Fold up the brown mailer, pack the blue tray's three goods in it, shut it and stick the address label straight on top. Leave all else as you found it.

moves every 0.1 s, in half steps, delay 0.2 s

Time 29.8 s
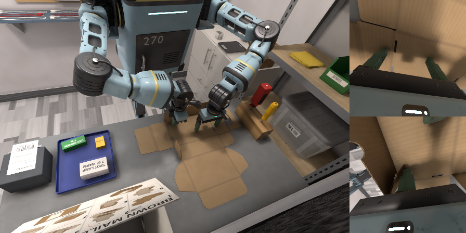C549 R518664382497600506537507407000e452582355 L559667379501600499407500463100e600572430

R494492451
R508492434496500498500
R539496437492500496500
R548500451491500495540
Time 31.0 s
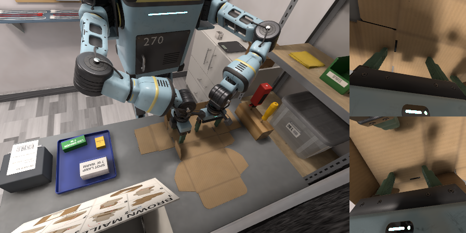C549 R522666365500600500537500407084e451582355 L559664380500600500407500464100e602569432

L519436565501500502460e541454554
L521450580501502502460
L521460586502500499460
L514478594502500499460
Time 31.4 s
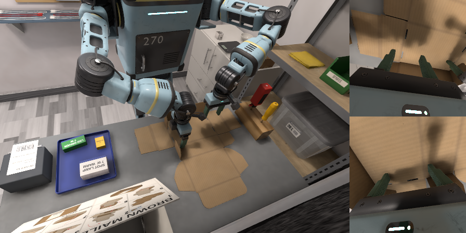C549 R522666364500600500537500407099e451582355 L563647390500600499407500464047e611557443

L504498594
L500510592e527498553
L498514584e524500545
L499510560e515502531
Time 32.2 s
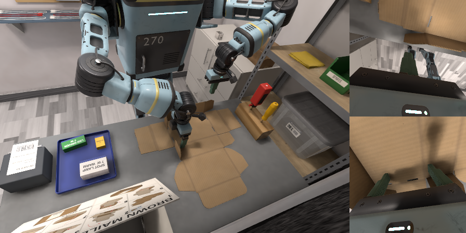C549 R522666364500600500537500407099e451582355 L564645421500600499407500464000e621556461

hold
hold
L503502497
hold
hold
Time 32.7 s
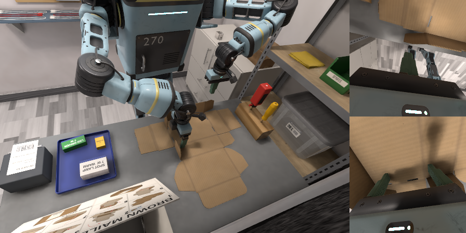C549 R522666364500600500537500407099e451582355 L564645421500600500407500464000e621556461

L502502499
hold
L502508499
L498540501492500496500e506538498
L497576503481498492500e507572497
L500590497475498492500e505584496
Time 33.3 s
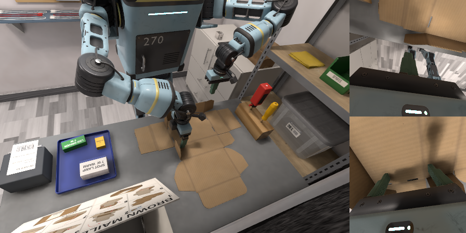C549 R522666364500600500537500407099e451582355 L565646421500600499407500464000e621559460

L507584484475500492500e504588502
L520554461485500494500e501558502
L531518439e497514493
L530494429500500500500e492484483
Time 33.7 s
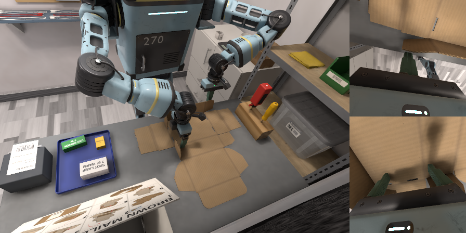C549 R522666364500600500537500407099e451582355 L565664420506598484407500464000e622575460

L523488430504500502500e489480473
L508486430512500506500
L487490433519500508500
L465492438520500509500
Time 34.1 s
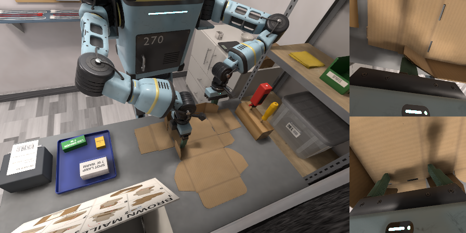C549 R522666364500600500537500407099e451582355 L570663405506599485407500464000e619572454

L447498450522500511500
L435504470520500509500
L432508488516500507500e456512446
L438512506510500502500
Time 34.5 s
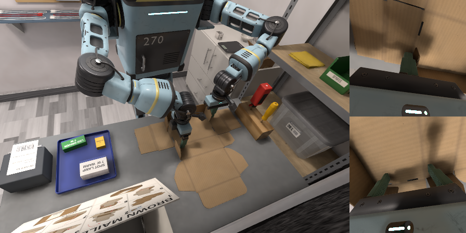C549 R522666364500600500537500407099e451582355 L562662393499600501407500463000e610573440

L451512516
L473510514
L495504504
L525494483
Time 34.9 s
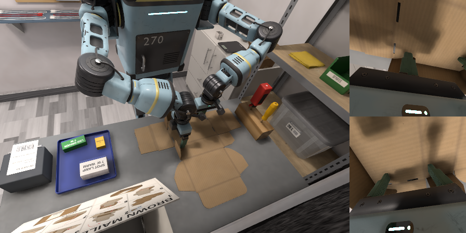C549 R522666364500600500537500407099e452582355 L550664395498600507407501464000e605575434

L547488462498500501500
L545484435494500499500
L537484416490500498540e485492484
L547486418490500500540e492492491
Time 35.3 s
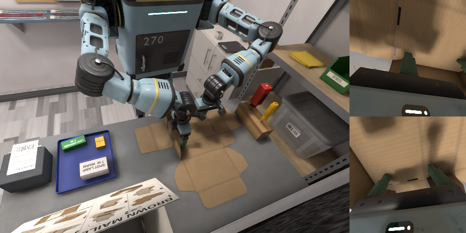C549 R522666364500600500537500407099e451582355 L555662390498600506407500464000e606574435

L570486433491500505540
L588490450493500508540
L593488459495500509500
L586492467495500509500
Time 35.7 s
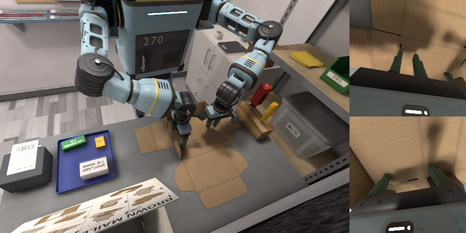C549 R522666364500600500537500407099e451582355 L567659375496600499407496464042e606574436

L573494472496500508500
L543498483
hold
hold
